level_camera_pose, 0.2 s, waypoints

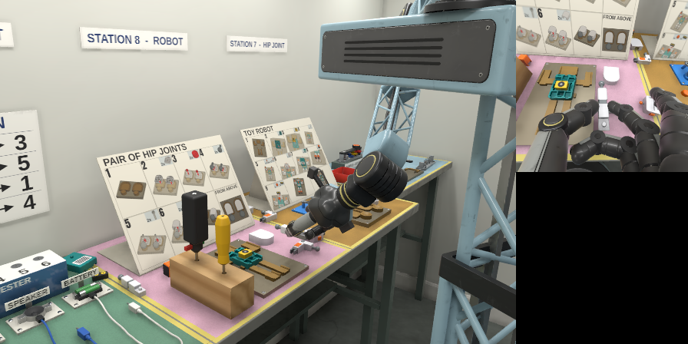R 103 419 983, -55 65 53, 67 -3 74, 12, tips 0 -17 176, 30 90 178, 0 19 180, -30 -25 119. Camera 510, 0 27 96, 100 -1 0
R526605496445565553567497574012t500500500i500500500m500500500r500500500

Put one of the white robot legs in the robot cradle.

R519606487445564553566495575000t500511496m500484494
